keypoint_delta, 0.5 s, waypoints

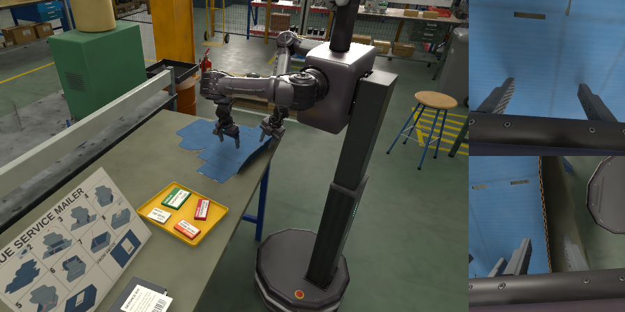R 178 820 1284, -24 96 17, 77 29 -56, 44. L 0 851 1325, 14 97 19, -81 0 59, 90. Base. Camera 1742, 2 58 82, 100 -3 0

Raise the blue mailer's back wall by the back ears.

R501484503501500500500500499 L494499495494502489497500509 B500500500
